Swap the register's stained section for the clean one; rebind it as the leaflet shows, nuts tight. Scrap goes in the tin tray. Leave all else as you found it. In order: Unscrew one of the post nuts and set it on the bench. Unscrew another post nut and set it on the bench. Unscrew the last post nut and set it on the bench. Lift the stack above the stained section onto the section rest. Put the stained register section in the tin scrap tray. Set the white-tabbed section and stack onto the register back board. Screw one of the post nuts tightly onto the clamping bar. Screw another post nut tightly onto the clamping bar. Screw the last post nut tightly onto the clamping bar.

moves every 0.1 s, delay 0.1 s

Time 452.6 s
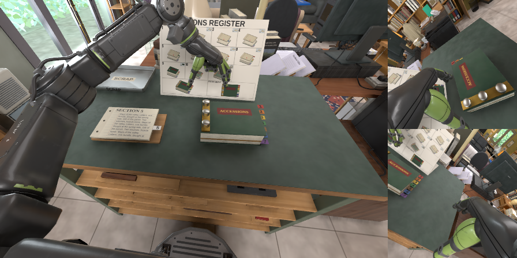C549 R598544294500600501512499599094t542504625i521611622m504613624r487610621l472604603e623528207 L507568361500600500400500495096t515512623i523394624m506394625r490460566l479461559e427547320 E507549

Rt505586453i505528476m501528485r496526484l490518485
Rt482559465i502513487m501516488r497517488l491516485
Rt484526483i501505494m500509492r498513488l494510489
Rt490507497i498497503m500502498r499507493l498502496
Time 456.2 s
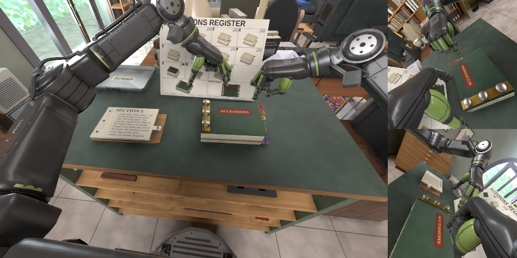C549 R543570346468594511411466530000t521544580i517548625m506544575r490540566l478539560e614560275 L507568360500600500400500495096t515512623i523394624m506394625r490460566l479461559e427546320 E507549

hold
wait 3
R498498498
hold
hold
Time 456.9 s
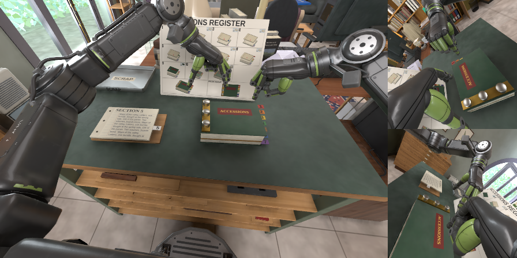C549 R543570346468594511411466531000t521544580i517548625m506544575r490540566l478539560e613561275 L507568360500600500400500495096t515512623i523394624m506394625r490460566l479461559e427546320 E507549

Rl501498500
Rl502495501
hold
hold
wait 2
